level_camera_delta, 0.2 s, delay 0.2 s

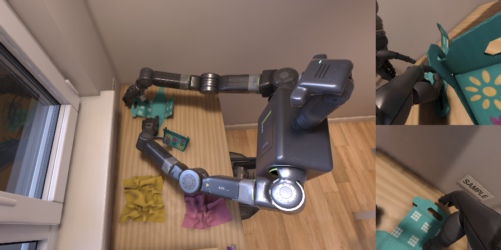R -248 1005 627, 13 99 1, -99 13 -2, 96, tips 15 -12 123, 21 104 125, 4 106 125, -12 107 121, -28 104 103. L -150 1069 506, 1 97 25, -2 25 -97, 0, tips 33 -78 94, 29 -110 121, 5 -40 64, -10 -38 58, -22 -38 55. Base. Camera 1861, 3 90 44, 100 -3 0

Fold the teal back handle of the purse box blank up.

R517503503500500499500t500499500i500502500m500500500r500500500l500501500 L500512496495500500500t500500500i498515504m500500500r500500500l500500500 B500500500
